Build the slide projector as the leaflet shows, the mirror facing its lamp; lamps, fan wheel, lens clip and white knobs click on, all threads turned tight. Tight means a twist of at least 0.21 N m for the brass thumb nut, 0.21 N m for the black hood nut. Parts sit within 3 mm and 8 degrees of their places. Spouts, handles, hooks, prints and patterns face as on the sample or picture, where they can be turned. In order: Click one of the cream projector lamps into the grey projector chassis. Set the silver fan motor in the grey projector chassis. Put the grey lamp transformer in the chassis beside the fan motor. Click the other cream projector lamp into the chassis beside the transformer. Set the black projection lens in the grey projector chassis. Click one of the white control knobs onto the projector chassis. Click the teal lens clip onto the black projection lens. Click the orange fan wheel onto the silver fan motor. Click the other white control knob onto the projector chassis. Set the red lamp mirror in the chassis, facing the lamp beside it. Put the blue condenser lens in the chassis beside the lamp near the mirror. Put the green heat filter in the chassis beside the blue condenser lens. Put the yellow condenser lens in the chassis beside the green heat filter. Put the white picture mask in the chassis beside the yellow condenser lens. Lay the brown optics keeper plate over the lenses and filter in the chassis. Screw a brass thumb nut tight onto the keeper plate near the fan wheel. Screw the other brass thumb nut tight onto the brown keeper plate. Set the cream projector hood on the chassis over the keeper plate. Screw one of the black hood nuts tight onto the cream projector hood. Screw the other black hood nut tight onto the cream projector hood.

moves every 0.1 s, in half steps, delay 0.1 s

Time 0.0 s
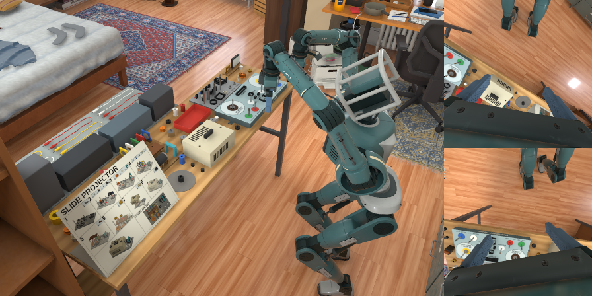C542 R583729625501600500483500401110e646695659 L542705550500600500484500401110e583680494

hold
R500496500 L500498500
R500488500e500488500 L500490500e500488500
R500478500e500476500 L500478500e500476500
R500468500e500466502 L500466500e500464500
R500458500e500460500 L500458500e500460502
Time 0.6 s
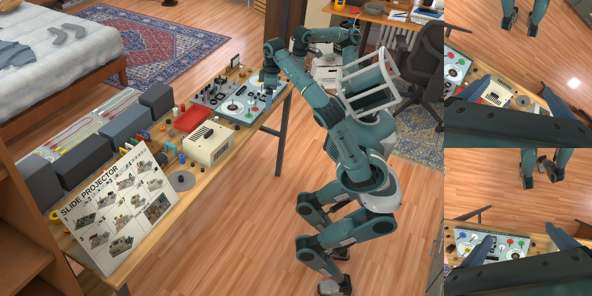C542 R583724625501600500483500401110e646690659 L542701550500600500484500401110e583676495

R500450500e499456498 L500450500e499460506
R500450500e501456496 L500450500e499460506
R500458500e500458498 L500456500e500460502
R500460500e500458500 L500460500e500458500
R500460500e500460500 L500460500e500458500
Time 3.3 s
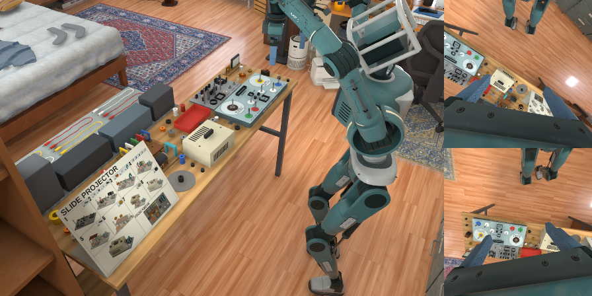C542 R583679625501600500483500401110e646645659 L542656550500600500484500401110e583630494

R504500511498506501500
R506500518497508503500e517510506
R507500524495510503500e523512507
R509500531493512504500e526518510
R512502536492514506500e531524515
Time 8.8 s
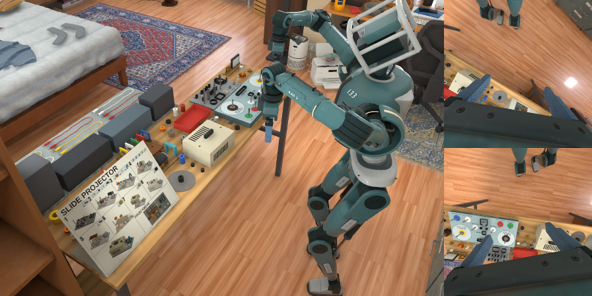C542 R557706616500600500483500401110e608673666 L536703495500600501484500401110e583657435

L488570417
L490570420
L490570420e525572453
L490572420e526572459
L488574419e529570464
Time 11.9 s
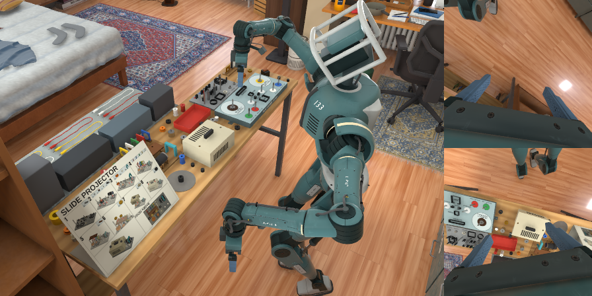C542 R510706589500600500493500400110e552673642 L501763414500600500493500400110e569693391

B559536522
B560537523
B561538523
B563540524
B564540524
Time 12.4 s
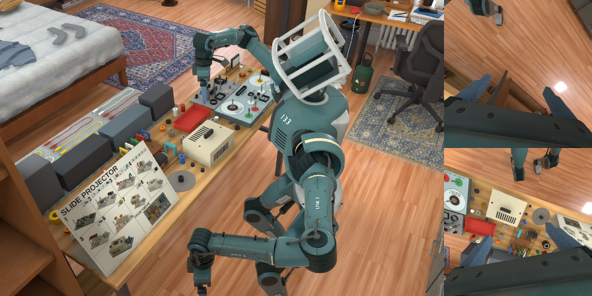C542 R472706562500600500501500400110e509673619 L477763387500600500501500400110e547693370

B563539524
B563539524
B562539524
B559537523
B558536522
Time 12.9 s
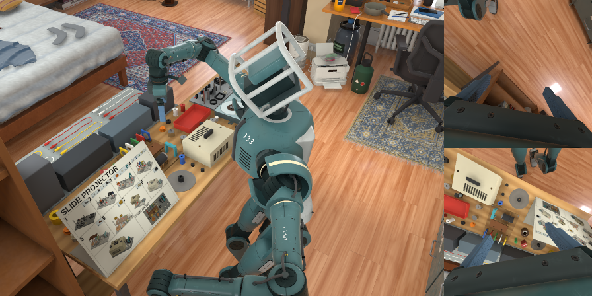C542 R438706534500600500510500400110e474673596 L457763360500600500510500400110e530693351

B555534520
B553532520
B549530519
B546528517
B541526515
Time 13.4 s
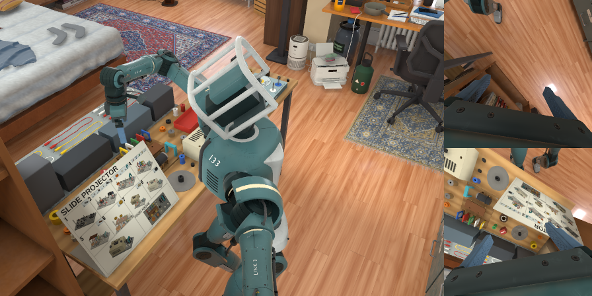C542 R405706502500600500518500402110e434673565 L439763330500600500518500402110e512693325

B538523514
B533520513
B528517511
B522514509
B517510506
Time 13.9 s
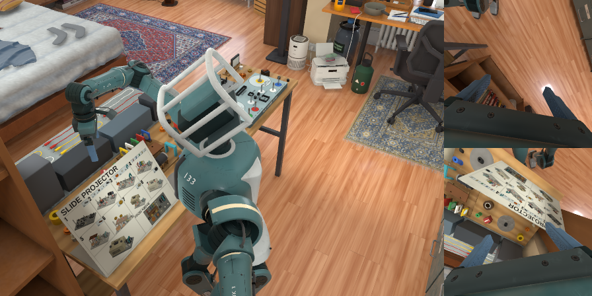C542 R388706482500600500522500403110e415673547 L430763312500600500523500403110e503693312

B512507504
B506503502
hold
hold
hold
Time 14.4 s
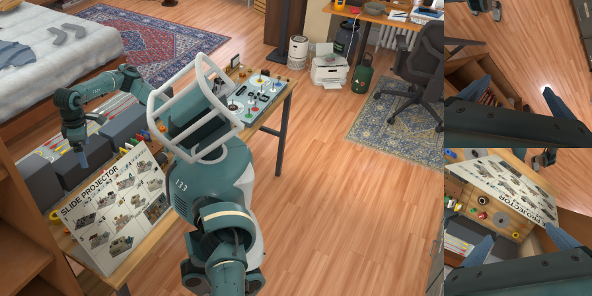C542 R384706478500600500524500403110e411673544 L428763308500600500524500403110e502693310

hold
hold
hold
hold
R490514498500508498500
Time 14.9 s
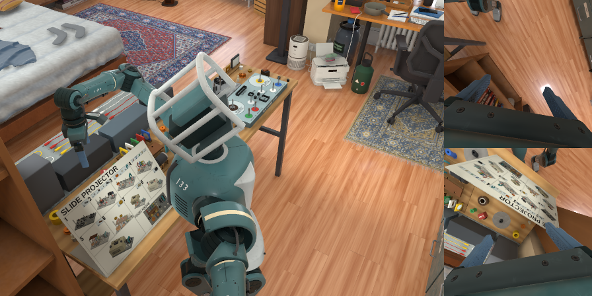C542 R384706478500600500524500403110e411673544 L428763308500600500524500403110e502693310

R480530497501518494460
R473544494500528492460
R467552492500534490460
R465558490500536490460
R466558488500536490460
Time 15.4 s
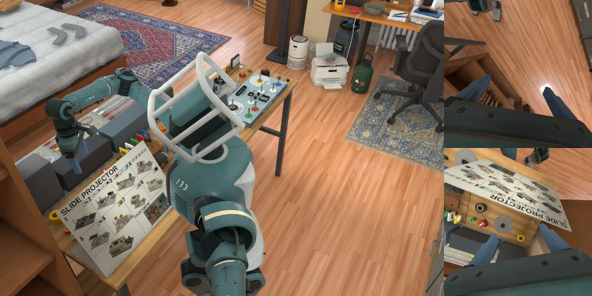C542 R377717476507600500498500400077e408677541 L428763308500600500524500403110e502693309

R466556486498534489460
R465556484498534491466
R465558482498536491500e484514480
R468556480496536491500e484516480
R468556478496536491500
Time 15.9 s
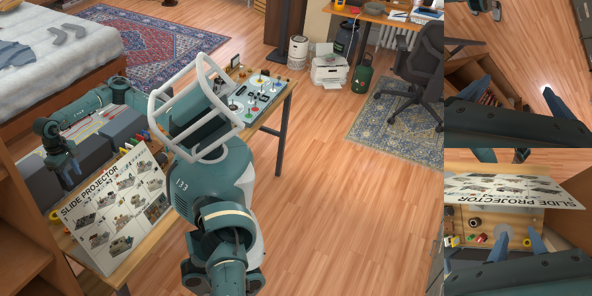C542 R368733471516599494466500406034e403682536 L428763308500600500524500403110e502693309

R470558479496536491500
R471560477494534492500
R469562472494534492500
R470568470494536492500
R472572471494536492500
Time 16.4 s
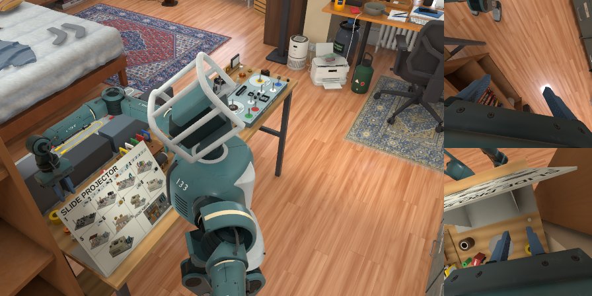C542 R361747465521597485440501420034e399689531 L428763308500600500524500403110e502693309

R474582471491534494500
R474592471491532496500
R479600477495526497500
R485600484497518497500e495544476
R494584492498510500500
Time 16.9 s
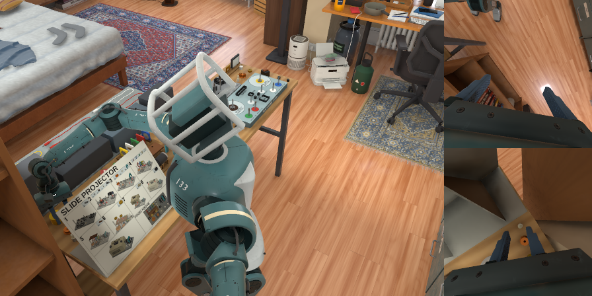C542 R354774457521594473419501441034e396704523 L428763308500600500524500403110e502693309

R499562498
R500532500
R500510500
hold
hold
Re497490497
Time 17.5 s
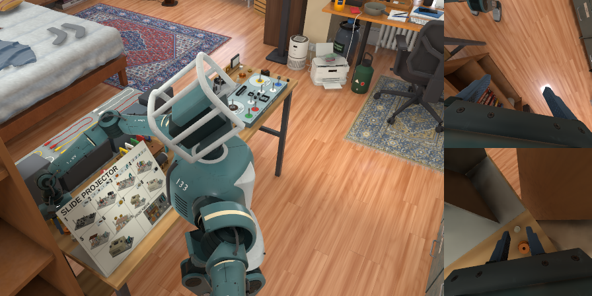C542 R354782457520594472418500442034e396708521 L428763308500600500524500403110e502693309

R500500500e494474492
Re494464490
Re493460486
Re492460482
Re492460480
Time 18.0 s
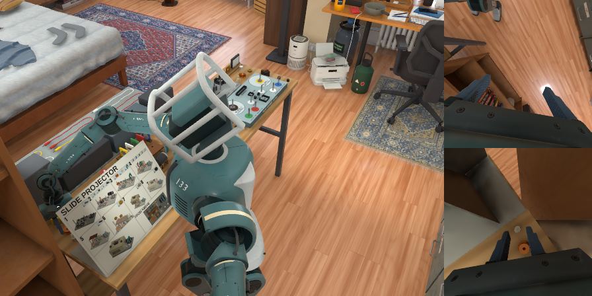C542 R354783457520594472418500442034e394699518 L428763308500600500524500403110e502693309

Re495464478 Le500500500
R500498498e495466476
Re496464472
Re496472474
hold
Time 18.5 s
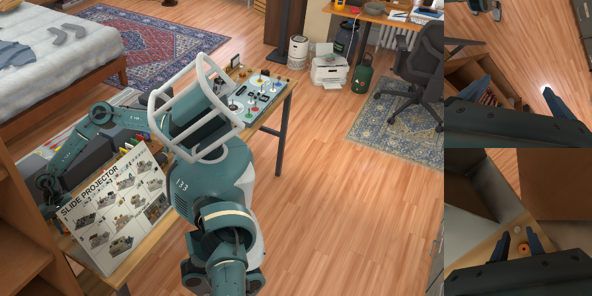C542 R354782457520594472418500442034e393690511 L428763308500600500524500403110e502693309

R500500502
hold
hold
hold
R502492500
R506488501498498500500
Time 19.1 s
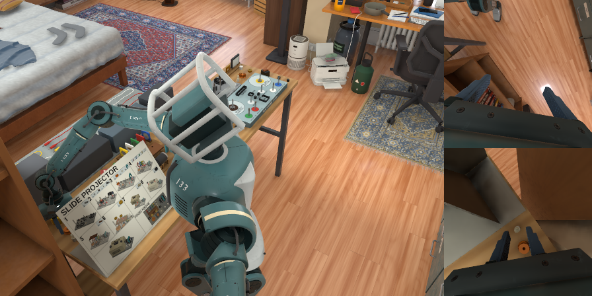C542 R354782457520594472418500442034e393689511 L428763308500600500524500403110e502693309

R504498501
R504514501e499518506
R502516500
hold
R500500500
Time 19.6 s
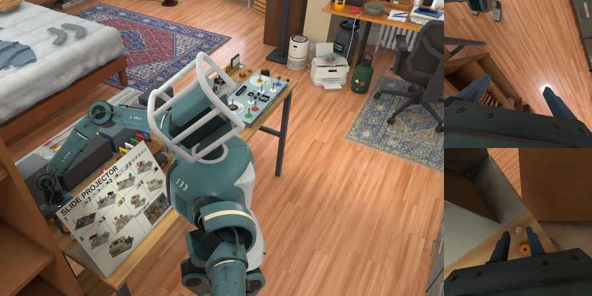C542 R355783457520594472419500442034e393691513 L428763308500600500524500403110e502693309

hold
R500502500
R500516500500500498500e500518500
R502530499e500532502
R502540499e500540502 Le502496500
R502542500502502500500e501540502
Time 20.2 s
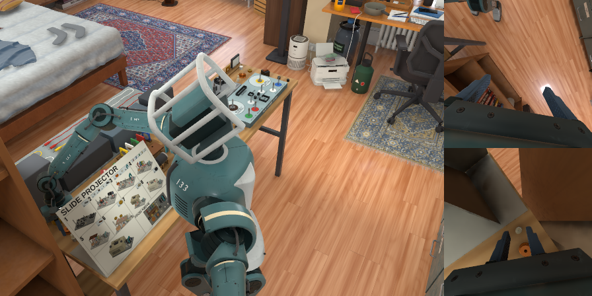C542 R355787457521594472419501442034e393696513 L428763308500600500524500403110e501693309

R502542500e502542500
R500532500e503536503
R500518500
R500508500
hold
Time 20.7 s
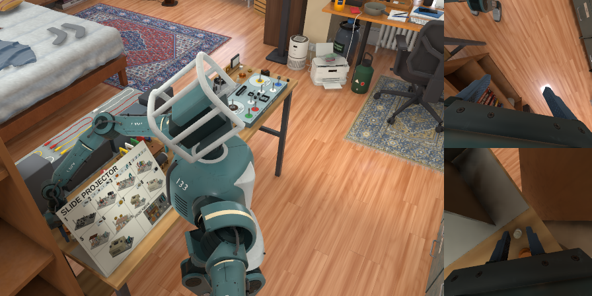C542 R356795457521594473418501442034e394704513 L428763308500600500524500403110e501693309

R500500500500500500466
hold
hold
hold
hold
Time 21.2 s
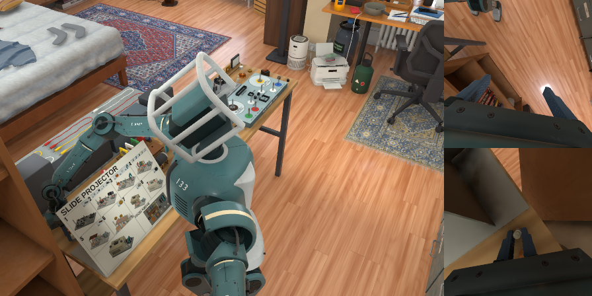C542 R356795457521594473418501442015e394704513 L428763308500600500524500403110e501693309

hold
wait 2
R500474500
R501444504
R503422521498506500500
R508418543498512500500
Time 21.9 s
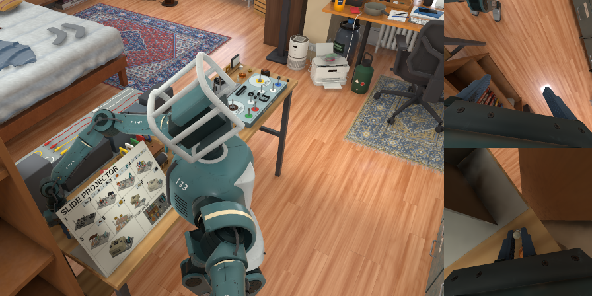C542 R356788458521594472418501443015e394697518 L428763308500600500524500403110e501693309

R511426566500518500500
R514440583500522498500e541468590
R516454592500524498500
R516462598500526500500
R518470601500526500500e562498586
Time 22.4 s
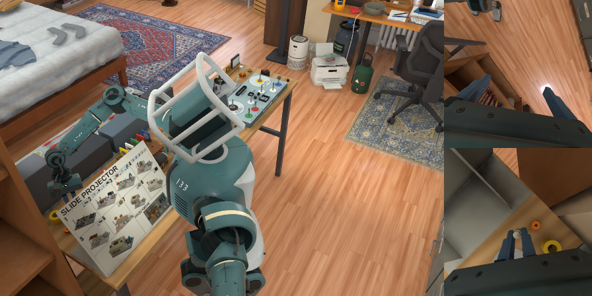C542 R359771478515594469409501459015e406688542 L428763308500600500524500403110e501693309

R518476601500526500500e564508579
R515478602500526498500
R515478602500528500500
R517478603500528500500
R517478603502528500500
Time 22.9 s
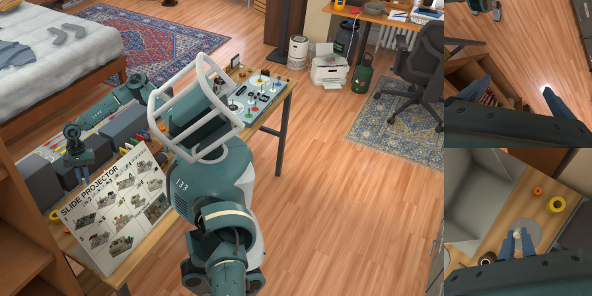C542 R362764506506594466401500484015e424690561 L428763308500600500524500403110e501693309

R515476602502526500500
R515478602500526498500
R517480603500528498500
R517480605502528500500
R515480602502526500500
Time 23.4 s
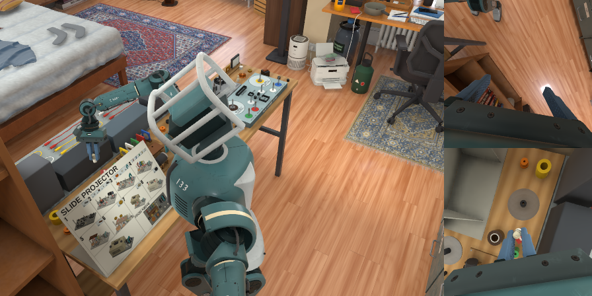C542 R366758533497594466400500509015e442695571 L428763308500600500524500403110e501693309

R516484600500526500500
R514492581500522500500
R509500560500516500500
R505502530
R502502509
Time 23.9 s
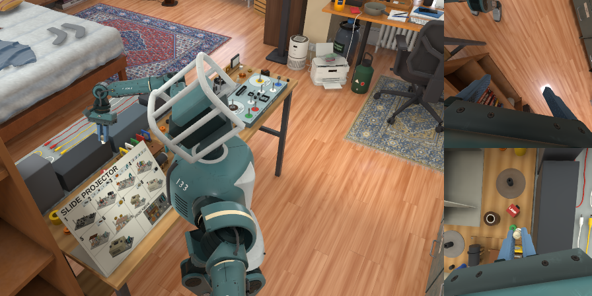C542 R369756555490594467404500528015e450698573 L428763308500600500524500403110e501693309

R500500500502500500500
hold
hold
hold
B499498499
B496495498
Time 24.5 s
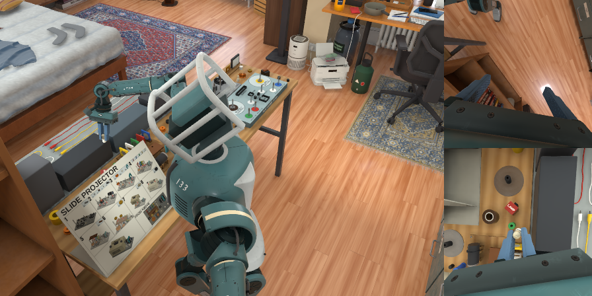C542 R369756555490594468404500528015e450698574 L428763308500600500524500403110e501693310

B493492497
B491489496
B489485494
B486482493
B484479492
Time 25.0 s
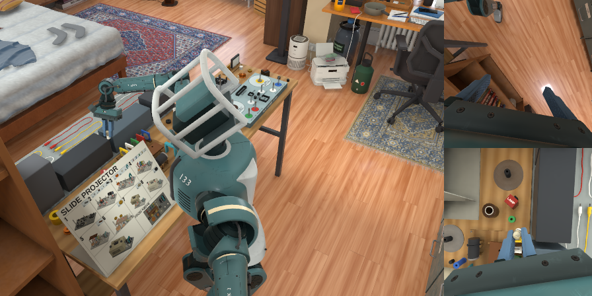C542 R374755563490594468405500530015e456698582 L429763316500600500522500402110e502693317

B481477491
B479474490
B477471489
B476469488
B474467487
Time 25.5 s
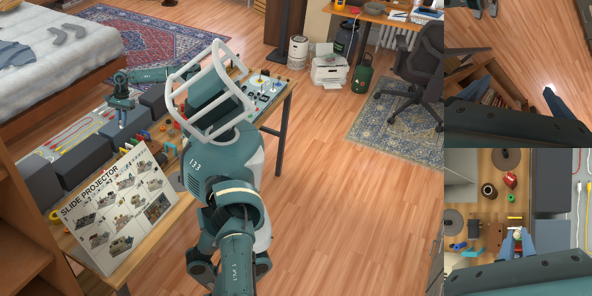C542 R386755584488594468406500533015e469698600 L432763334500600500518500402110e505693334

B473466486
B471464486
B470462485
B469461485
B469461485
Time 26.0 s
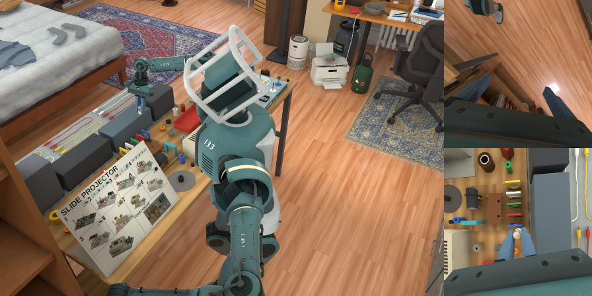C542 R404755611487594469408500538015e488698624 L436763360500600500513500401110e510693356

B469461485
R500500500 B469461484
B469461484
B469461485
B470462486
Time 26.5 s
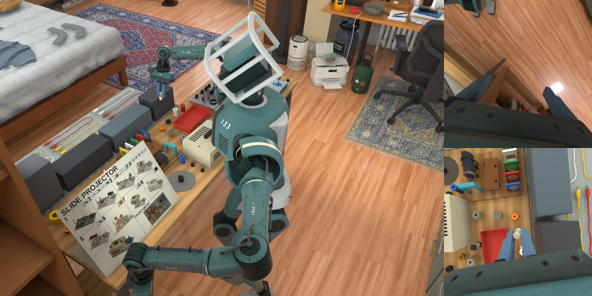C542 R425756641485594470410500544015e510698648 L443763388500600500507500400110e517693379

B471463486
B471465486
B472466486
B474468487
B476470488
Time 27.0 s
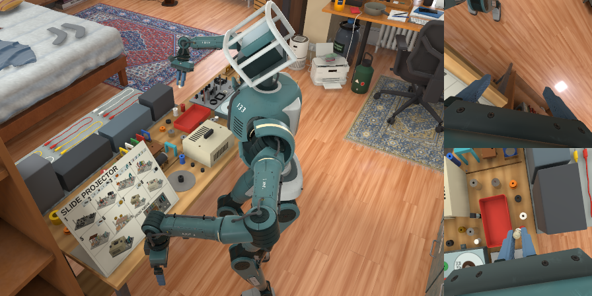C542 R447756666483594471412500548015e531698669 L451763413500600500502500400110e524693400

B478472489
B480474490
B482477491
B485480492
B487483493
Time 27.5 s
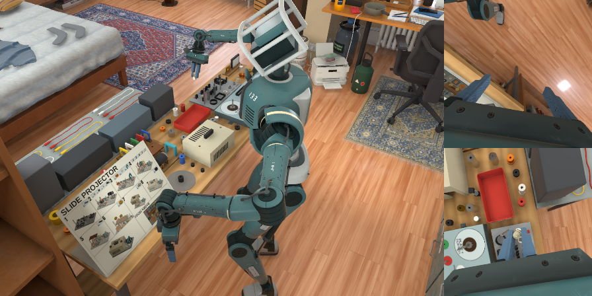C542 R463756684482594471414500552015e546698683 L457763431500600500498500400110e529693414

B489486495
B491489496
B494492497
B497496498
hold
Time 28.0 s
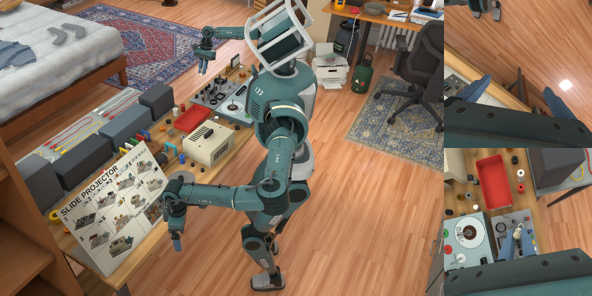C542 R470756692482594471415500553015e553698688 L460763438500600500497500400110e531693420

hold
hold
hold
R500524500
R498548500
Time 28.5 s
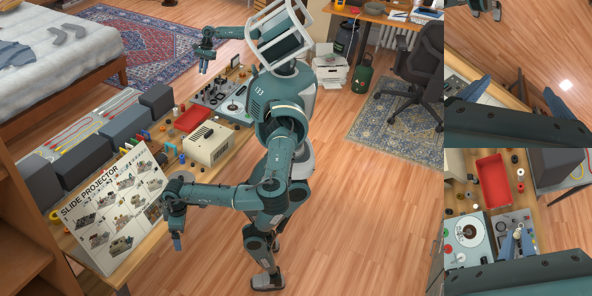C542 R470756692482594472415500553015e552698688 L460763438500600500497500400110e531693420

R496574499498500500500
R496588499
R498596500
R498592500
R500574502
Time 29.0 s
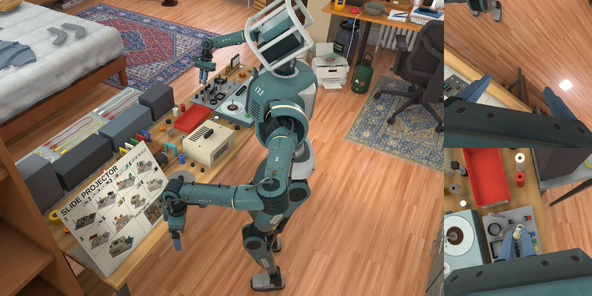C542 R469778691482594470415501553015e545698688 L460763438500600500497500400110e531693420

R500554502
R500528500
hold
hold
hold
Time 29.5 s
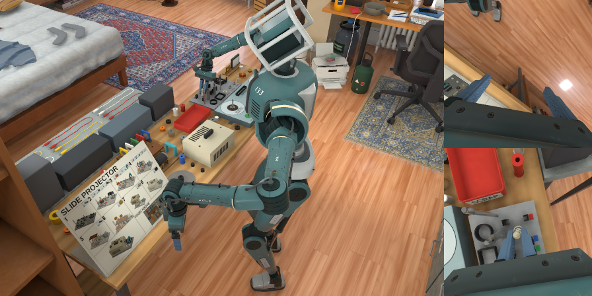C542 R469787691482594470415501553015e541698687 L460763438500600500497500400110e531693420

hold
R500504500
R500510500
R500512500
R500512500502500500500
R500512500
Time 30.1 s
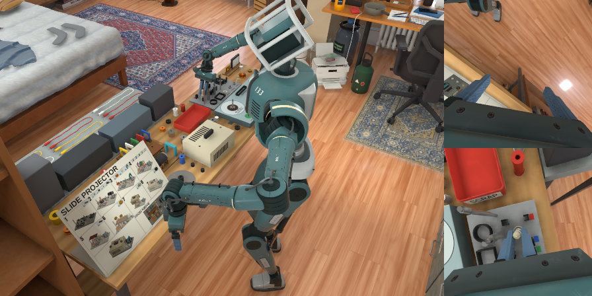C542 R469790691482594471415500553015e540699687 L460763438500600500497500400110e531693420

R500512500
R500510500
R500510500
R500514500
R500518500
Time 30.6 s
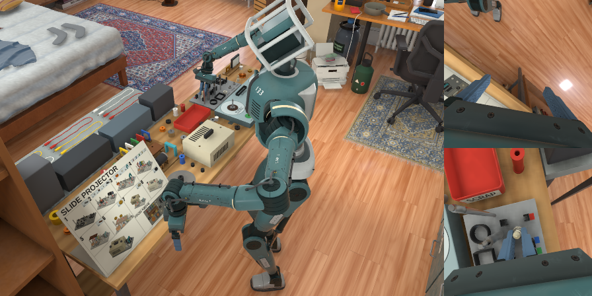C542 R469791691481594471415500553015e539699687 L461763438500600500497500400110e531693420

R500524500
R500526500
R500526500
hold
hold
R502512500
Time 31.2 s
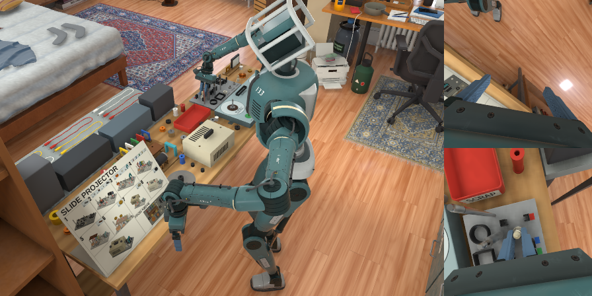C542 R469791691481594471415500553015e538699687 L461763438500600500497500400110e531693420

R502498500500500500500
R500496500
hold
hold
hold
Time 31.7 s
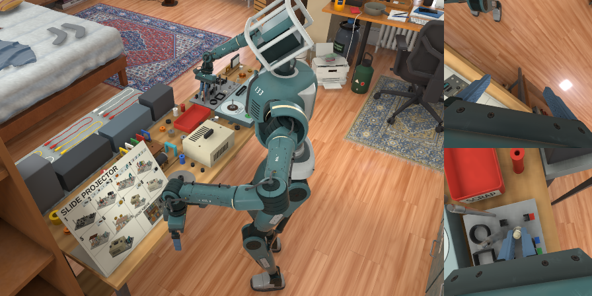C542 R469791691481594471415500553015e539699687 L460763438500600500497500400110e531693420

R500500500
hold
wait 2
R500500500500500500510
hold
hold
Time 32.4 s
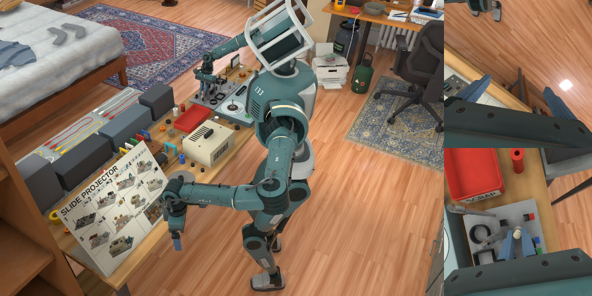C542 R469791691481594471415500553022e539699687 L460763438500600500497500400110e531693420

hold
R500498500
R500476500
R500446500
R491420496
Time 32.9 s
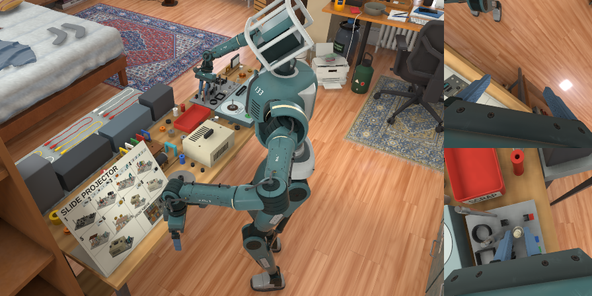C542 R469786691481594471415500553025e543698687 L460763438500600500497500400110e531693420

R479408491502502499527
R461424466505506495500
R447452434508508494500
R445480411510508494500
R446498403510508494500
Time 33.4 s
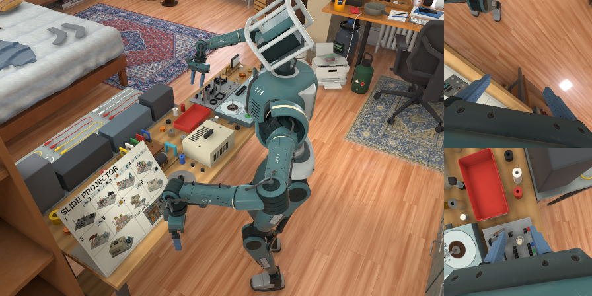C542 R459770679483596477418499557052e540696687 L460763438500600500497500400110e531693420

R451510400510508492500
R455516401508510492500
R458518400508510492500
R460518400508510492500
R460518398510508494500
